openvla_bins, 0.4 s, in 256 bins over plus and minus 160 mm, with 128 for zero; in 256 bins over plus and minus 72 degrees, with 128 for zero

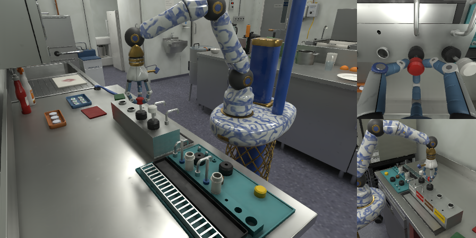R -166 -81 957, 0 90 43, 8 43 -90, 28, tips 0 -24 145, 20 11 144, -17 10 144. Base. Camera 1429, -1 -90 -43

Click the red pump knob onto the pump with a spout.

129 136 131 128 128 128 59 128 130 126 125 128 124 131 127 122 128 128 128
